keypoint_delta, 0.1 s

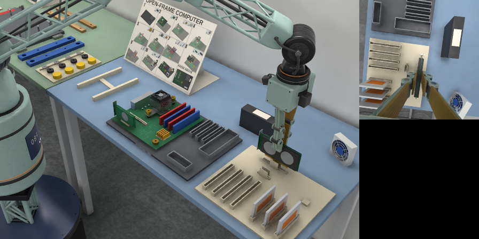R 318 849 989, 1 100 0, 71 -1 70, 15. Base. Camera 1744, 0 61 79, 100 -1 0

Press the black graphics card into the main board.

R491472504511500511489500489 B500500500
